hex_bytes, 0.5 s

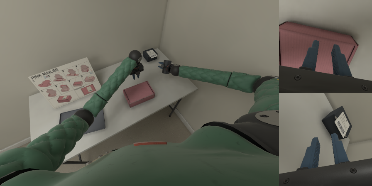R 185 746 767, -48 45 76, 7 -84 54, 24. L -30 720 598, 0 100 0, 91 0 42, 26. Base. Camera 880, 0 85 53, 100 0 0

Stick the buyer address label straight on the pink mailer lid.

60A995C2D682AA64E2C84804801803800800800C3C800800800
